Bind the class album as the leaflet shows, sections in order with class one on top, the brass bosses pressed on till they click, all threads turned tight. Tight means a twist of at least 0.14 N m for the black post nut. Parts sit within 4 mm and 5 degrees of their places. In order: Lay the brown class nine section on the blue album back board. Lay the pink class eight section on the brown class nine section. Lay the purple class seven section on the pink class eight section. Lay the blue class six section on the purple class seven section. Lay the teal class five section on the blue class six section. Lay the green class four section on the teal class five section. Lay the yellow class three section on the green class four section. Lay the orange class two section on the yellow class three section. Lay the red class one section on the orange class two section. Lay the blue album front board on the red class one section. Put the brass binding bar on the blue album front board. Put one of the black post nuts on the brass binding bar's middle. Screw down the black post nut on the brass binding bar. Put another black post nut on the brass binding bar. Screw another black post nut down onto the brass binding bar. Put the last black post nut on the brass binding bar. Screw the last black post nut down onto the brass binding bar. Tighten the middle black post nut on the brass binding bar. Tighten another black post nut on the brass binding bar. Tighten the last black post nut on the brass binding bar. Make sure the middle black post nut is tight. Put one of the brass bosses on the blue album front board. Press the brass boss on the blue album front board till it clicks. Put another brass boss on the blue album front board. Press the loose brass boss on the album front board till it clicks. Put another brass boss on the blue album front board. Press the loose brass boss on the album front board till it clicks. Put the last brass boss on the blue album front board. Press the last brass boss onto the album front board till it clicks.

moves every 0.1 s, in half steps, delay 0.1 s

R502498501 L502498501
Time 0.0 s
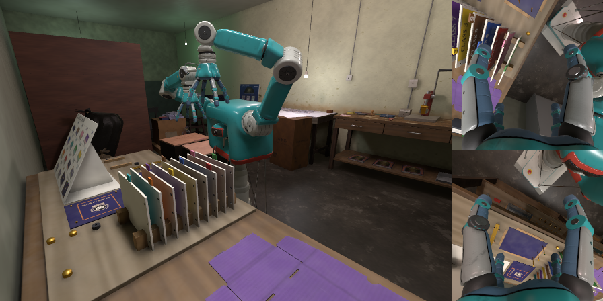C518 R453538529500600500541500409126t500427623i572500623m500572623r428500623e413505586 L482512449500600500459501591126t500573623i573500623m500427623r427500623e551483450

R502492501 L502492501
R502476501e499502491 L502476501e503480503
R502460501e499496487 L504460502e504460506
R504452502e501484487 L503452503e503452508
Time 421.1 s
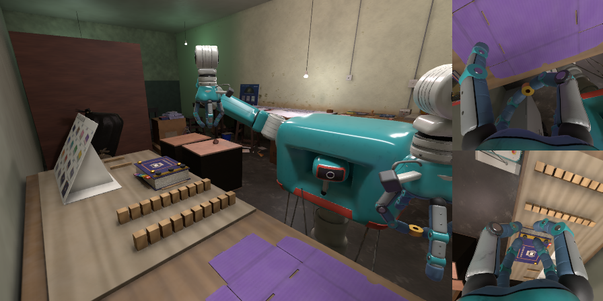C518 R483530439500600500402500480028t500479623i521500623m500521624r479500623e481510504 L570553322501600500409501542013t500513611i576500622m500487611r416500618e637521306

hold
hold
hold
hold
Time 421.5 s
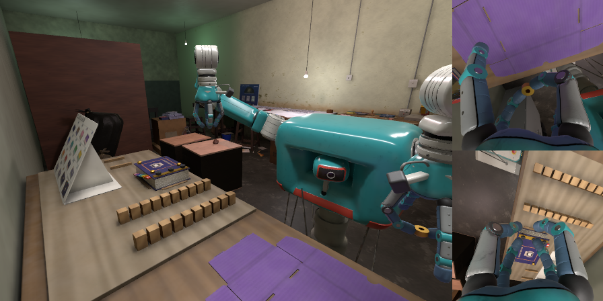C518 R483530438500600500402500479028t500479623i521500623m500521624r479500623e480510502 L571553322501600500409501541013t500513611i576500622m500487611r416500618e638521306

Rt500498501i503500501m500502501r497500501 B500500500
Rt500487504i520500505m500513503r484500504
Rt500471505i545500502m500531504r452500501
R504496500t500456500i561500491m500544500r435500489 L506496502
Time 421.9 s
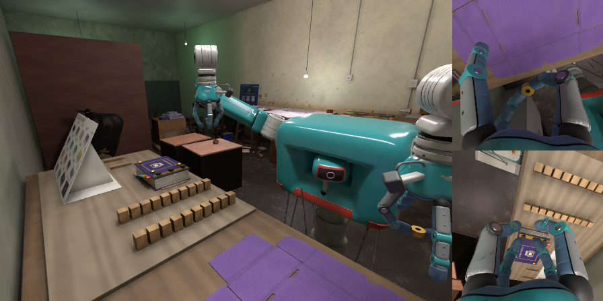C518 R482530438500600500402500479035t500476625i526500625m500524625r475500625e480510502 L570554321501600500409501541013t500513611i576500622m500487611r416500618e638521306

Rt500460495i550500486m500539496r444500482
R499498502t500477495i530500486
Rt500491497i514500491r486500490
R501498503r493500494 L499498502
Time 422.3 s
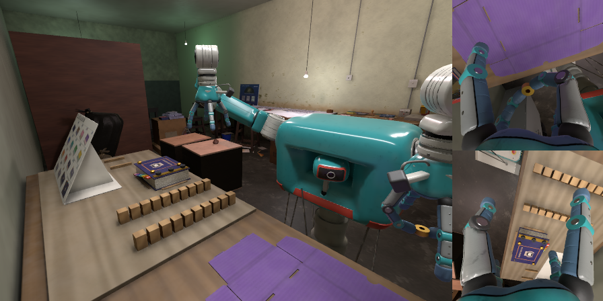C518 R483530438500600500402500479126t500429624i586500617m500568625r411500614e480510502 L571553322501600500409501541013t500513611i576500622m500487611r416500618e638521306

hold
Rt500508500i506500495m500493500 L499486502502498501500
Rt500513500m500488500 L498462504507496503500
R502490501498500499500m500489500 L493446517519494506500
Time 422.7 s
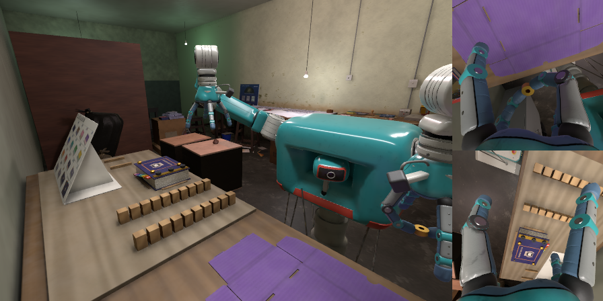C518 R483530438500600500402500479126t500429624i592500613m500570623r404500609e480510502 L571553322501600501408500540013t500513611i576500622m500487611r416500618e638520306

R504478502497502497500t500508499m500490499 L482444538533488509500
R506470496496504490500t500506500m500489500e508484501 L471454555542482513500
R513472488490508481500t500505500m500489500e511480505 L465468564548480515500
R520478482486512475500t500506500m500488500e509486506 L465480566549480513500
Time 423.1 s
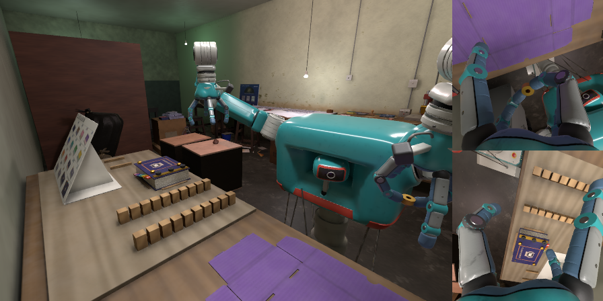C518 R483526437503600498402503480099t500443623i596500609m500555623r404500608e480508502 L567542329493597522406486531013t500513611i576500622m500487611r416500618e636519307

R527490476485512472500t500507500m500488500 L464482567549480513500
R530498473483512472500t500508500m500488500 L463484569548480515500
R531502472483512472500t500508500m500488500 L465484570550480516500
R532502474484514470500t500508500m500488500 L466484568550480516500
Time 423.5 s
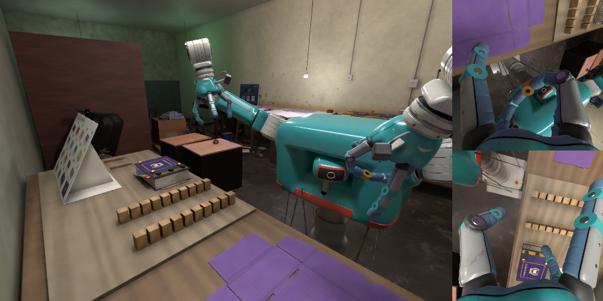C518 R489524432522597486403520487077t500451623i596500609m500541623r404500608e481508503 L558538344478582552405469508013t500513611i576500622m500487611r416500618e636523306

R532504474484512470500t500507500m500488500 L464484567548480515500
R530504473483512472500t500511500m500489500 L463484569548480515500e507526494
R530502473483512472500t500512500m500494500 L464486572549480513500e502526494
R533502472484514470500t500512500m500496500 L465486570549480513500
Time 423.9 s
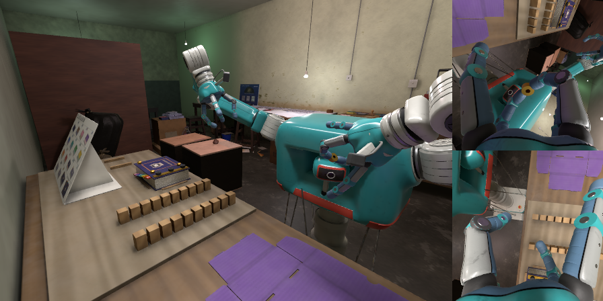C518 R496525426540587473409540493053t500461623i596500609m500528624r404500608e480511505 L550535360460556573410460482013t500513611i576500622m500487611r416500618e637528304

R533502472484514470500t500505500m500496499 L465486570548480515500
R530504473483512472500t500509497i499500501m500484494r502500502 L464486567548480515500
R530504473483512472500t500505500i500500499m500499500r500500501 L465486564546482514500
R533504472484512470500t500509497i499500501m500491496r502500502 L470486557538484513500
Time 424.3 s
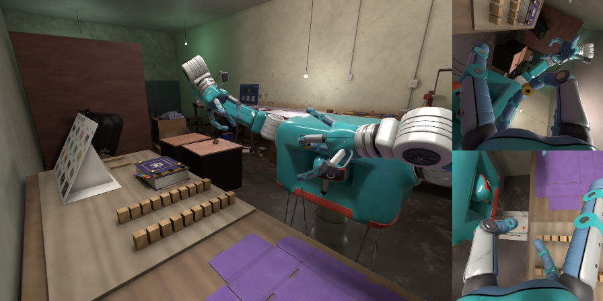C518 R503526419555573459419558495034t500473623i596500609m500520622r404500608e479515508 L541532375445524580419463455013t500513611i576500622m500487611r416500618e634536303

R533504472484512470500t500500501i501500499m500507502r499500500 L478488543529488509500
R533502472483512472500e492534510 L489492526519492506500
R533504472483514472500e489544506 L495496511
R533504472483514472500e488548504
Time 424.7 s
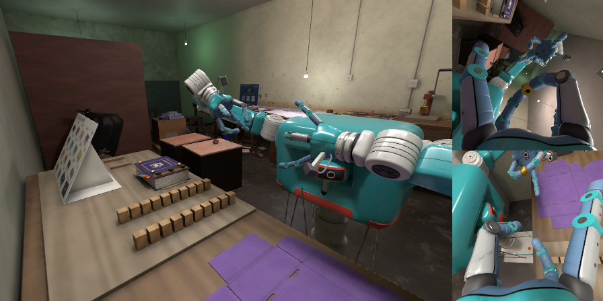C518 R510526413564554446433574494030t500477622i595500610m500520622r405500610e478521510 L536529384437502578426469441013t500513611i576500622m500487611r416500618e629541303

R533504472483512472500e488546497
R535504471484512470500e488548497
R534504470484512470500e488552493 L502498501
R533504472485512472500e488554493
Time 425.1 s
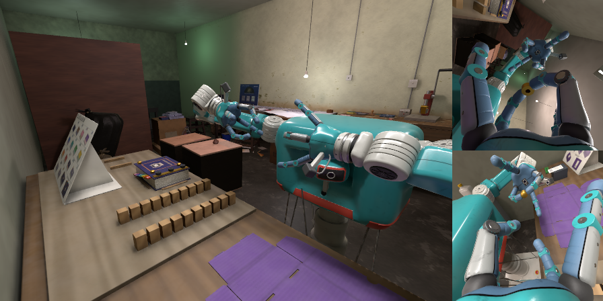C518 R517527406568532434450586490034t500476623i595500610m500523623r404500608e475531510 L536529384437501577426470440013t500513611i576500622m500487611r416500618e628541303

R532504474485512472500e490554487 Le500502500
R531502478486512475500e492554488
R525502480488510478500e493550484
R522502483490508483500e495544481
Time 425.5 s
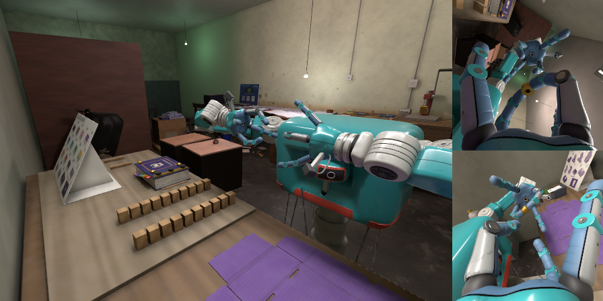C518 R523528400566511426467593485034t500476623i595500610m500523623r404500608e473542508 L536529384437501577426470440013t500513611i576500622m500487611r416500618e628541303

R518502488493506486500
R511498494495504491500
R505498498
hold
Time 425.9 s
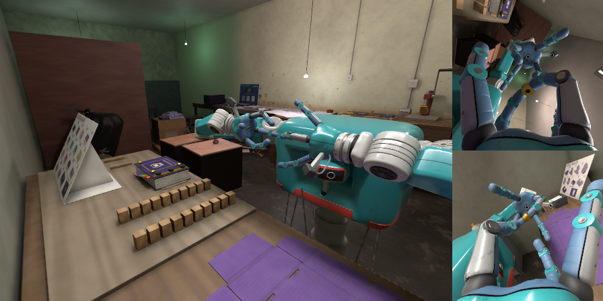C518 R526528397563500423476595480034t500476623i595500610m500523623r404500608e472549505 L536529384437501577426470440013t500513611i576500622m500487611r416500618e628541303

hold
hold
R515494489e496498483
R526492478e494494467
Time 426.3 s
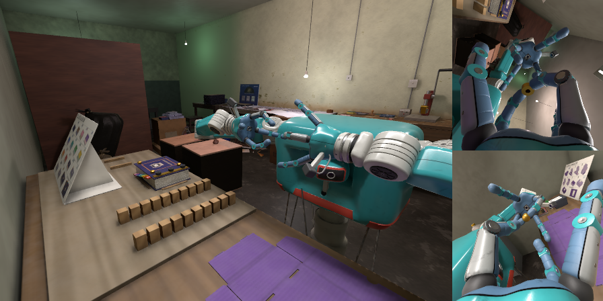C518 R526528396563500422476595480034t500476623i595500610m500523623r404500608e472549505 L536529384437501577426470440013t500513611i576500622m500487611r416500618e628541303

R528494473
R523496475
R519496480
R516496483
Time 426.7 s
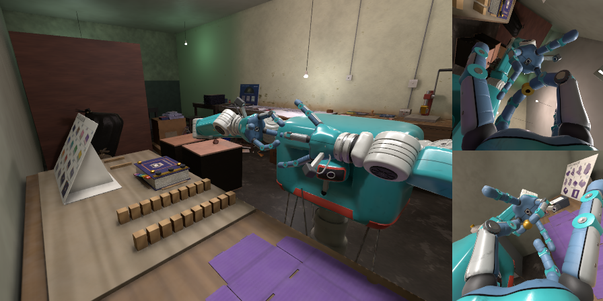C518 R532528391563499423477595480034t500476623i595500610m500523623r404500608e471546498 L536529384437501577426470440013t500513611i576500622m500487611r416500618e628541303

R512496487
R509498493
hold
R502498501
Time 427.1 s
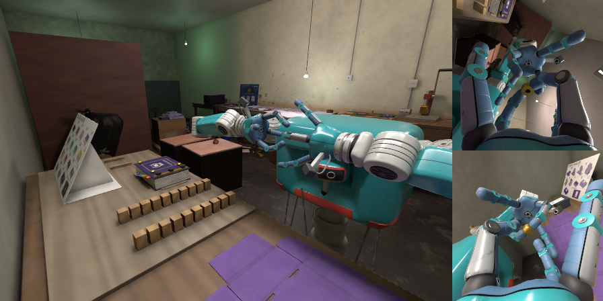C518 R534527388563500423476595480034t500476623i595500610m500523623r404500608e470544494 L536529384437501577426470440013t500513611i576500622m500487611r416500618e628541303

hold
hold
R506498496
R510498491 Lt500496498i499500500m500508494
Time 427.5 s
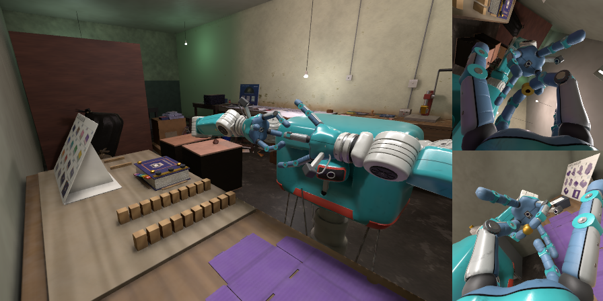C518 R534527388563500422476595480034t500476623i595500610m500523623r404500608e470544494 L536529384437501577426470440013t500513611i576500622m500487611r416500618e628541303

R513498490
R510498491
R507496494
R506498496
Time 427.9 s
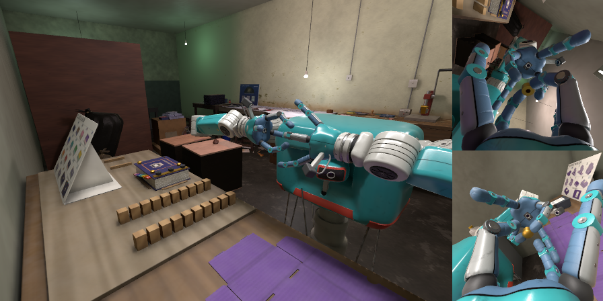C518 R536528386563500423476595480034t500476623i595500610m500523623r404500608e470542491 L536529384437501577426470440013t500514611i575500622m500487610r416500618e628541303

hold
hold
hold
Rt500504500m500496500
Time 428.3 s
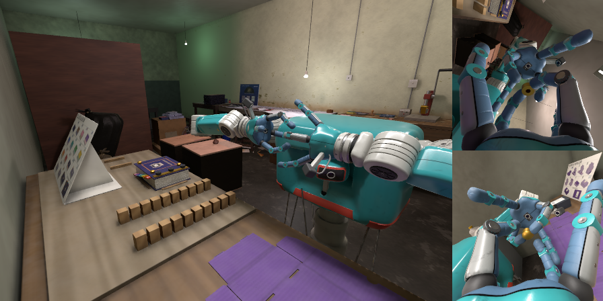C518 R536528385563500423476595480034t500476623i595500610m500523623r404500608e470541490 L536529384437501577426470440013t500514611i575500622m500487610r416500618e628541303

hold
Rt500505500m500496500
Rt500505500m500496500 Lt500495497m500507496
Rt500504500m500496500
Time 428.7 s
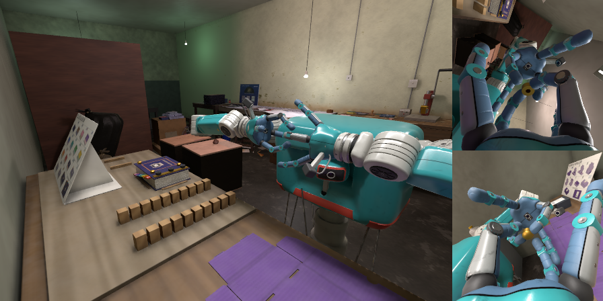C518 R536528385563500423476595480025t500481623i595500610m500519623r404500608e470541490 L536529384437501577426470440013t500514611i575500622m500487610r416500618e628541303

Rt500505500m500496500
Rt500505500m500496500
Rt500505500m500496500
Rt500499500m500495500
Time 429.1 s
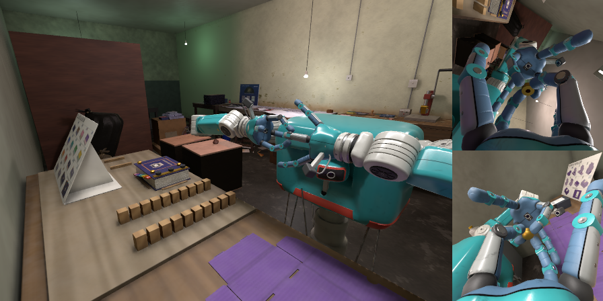C518 R536528385563500423476595480016t500486623i595500610m500515623r404500608e470541490 L536529384437501577426470440013t500514611i575500622m500487611r416500618e628541303

Rt500503498i501500499m500496498r501500501
Rt500506496i499500500m500491495r503500503
R502496501t500510495i496500503m500488493r505500504
Ri495500504r505500504
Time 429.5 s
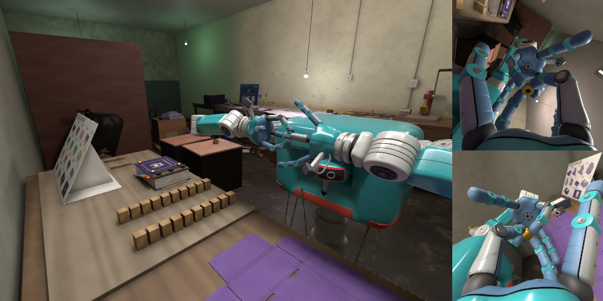C518 R536528385563500423476595480014t500487623i593500611m500514623r405500610e470541490 L536529384437501577426470440013t500514611i575500622m500487611r416500618e628541303

Ri495500503r505500504
Ri497500502r505500504
Rr506500504
hold
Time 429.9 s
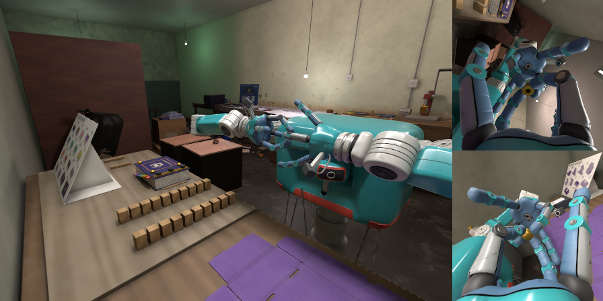C518 R536528385563500423476595480013t500487622i584500618m500513623r411500615e470541490 L536529384437501577426470440013t500514611i575500622m500487611r416500618e628541303

Ri501500499r506500504
Rr506500503
hold
Rr505500503
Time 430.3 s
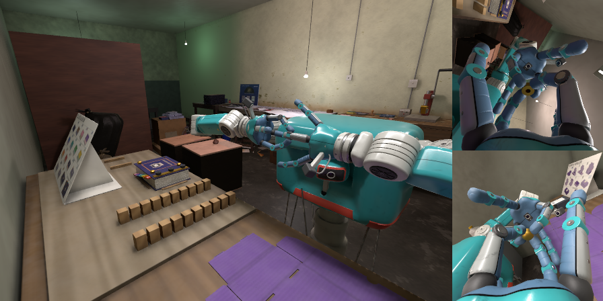C518 R536528385563500423476595480013t500487622i581500620m500514623r419500619e470541490 L536529384437501577426470440013t500514611i575500622m500487611r416500618e628541303

Rr505500503
hold
hold
Lt500497498m500504498
